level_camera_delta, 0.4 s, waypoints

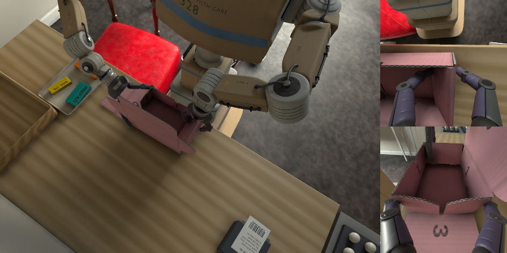R -119 904 453, 74 50 -45, -52 1 -85, 126, tips 0 -88 137, 0 84 140. L 75 908 390, -8 100 5, 86 9 -51, 44, tips 0 33 146, 0 -28 145. Base. Camera 945, 6 92 39, 100 -6 0

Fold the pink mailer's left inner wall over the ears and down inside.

R500500500500500500500t500504503i500493504 L503505499496500493484t500492499i500508499 B500500500
